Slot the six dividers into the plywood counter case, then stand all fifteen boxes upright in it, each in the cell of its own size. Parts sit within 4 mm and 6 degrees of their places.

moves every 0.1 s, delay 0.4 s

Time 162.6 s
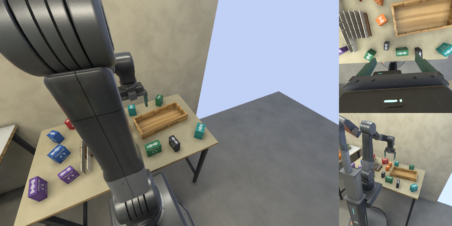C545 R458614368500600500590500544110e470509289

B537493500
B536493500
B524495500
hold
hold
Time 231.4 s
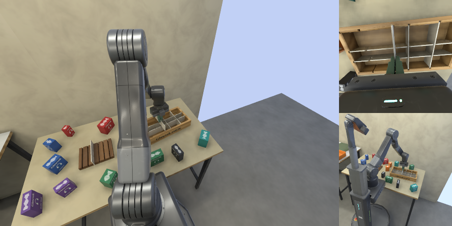C545 R485669397499600499586501551002e472535346

R499501499
R499502499
R500502498
R500501498
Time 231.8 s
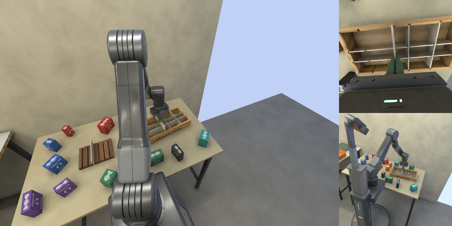C545 R485670398499600500586501551002e472535346

hold
hold
R499506499
R499512499
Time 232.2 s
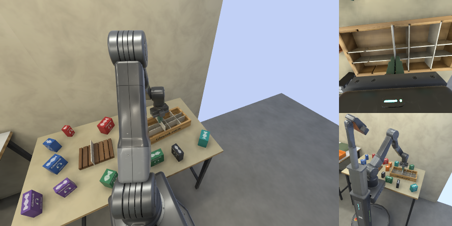C545 R485671398500600500586501551002e472536347

R500516499
R500517499
R500515499
R499512499
R499509499
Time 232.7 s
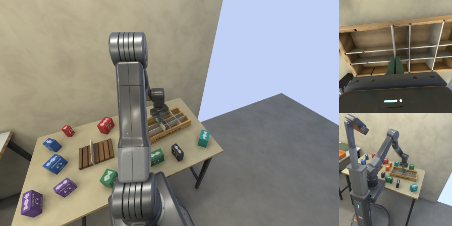C545 R485675398500600500586500551002e472539350

R500506499
R500502499
hold
hold
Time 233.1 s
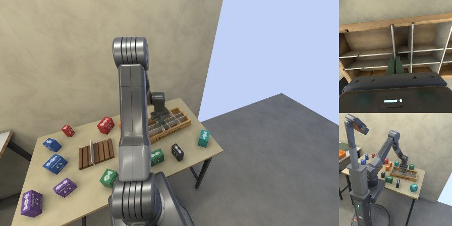C545 R485681398500600500586501551002e471542353

R499499499500500500514
hold
hold
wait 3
R500494499
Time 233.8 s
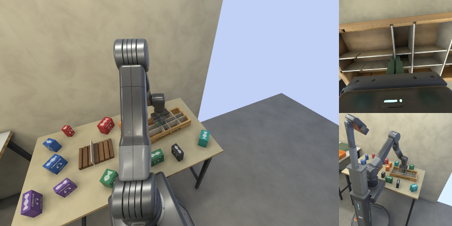C545 R485682398500600499586501551002e471543354

R500483499
R498468497
R494454495500500500503
R481454489
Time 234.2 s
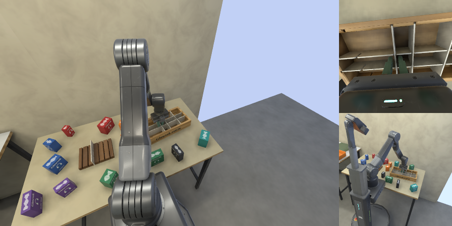C545 R485681398499600499586501551016e472542353

R462465479500501500500
R448480472
R442491469500502500500
R441498468500502500500
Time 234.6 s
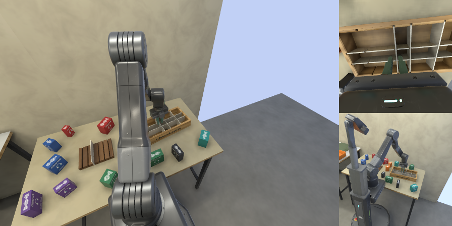C545 R483667397499600500586501551018e470532342

R441500468500502500500
R441500469500502500500
R441500468500502501500
R441500468500502501500
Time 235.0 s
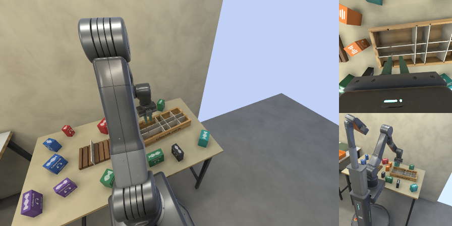C545 R461659385500600500587500549019e458525330

R441500468499502501500
R441500468499502501500
R442500469500502501500
R442500469500503500500
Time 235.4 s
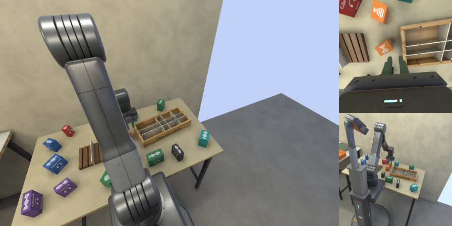C545 R436660372500600500588499547019e446523321

R441502469
R445510471500502501500
R453523475
R467530483
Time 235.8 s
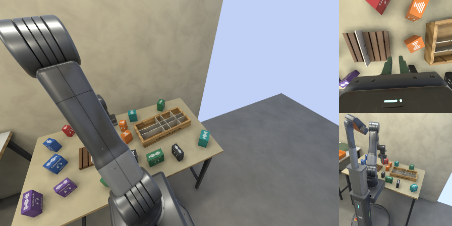C545 R408660357501600500590499543019e434524312

R483530492499501501500
R495521497
R500509499
hold
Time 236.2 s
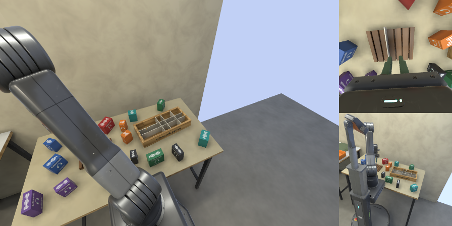C545 R390666347501600501591499542019e420530309

hold
hold
hold
R502500500
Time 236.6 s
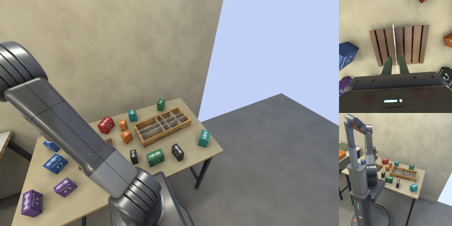C545 R387673346500600500591500541019e416534310

R503500500
hold
hold
R501499500
hold
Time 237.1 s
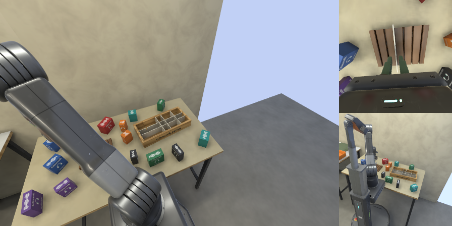C545 R387674346500600500591500541019e416534311

R501501500
R501508500
R501516500
R501520500
R501518500
R501511500
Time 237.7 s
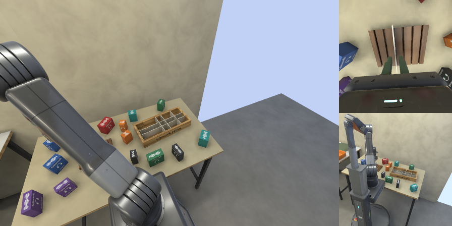C545 R387675346500600500591500541019e415535311

hold
hold
hold
R501499499501500500481
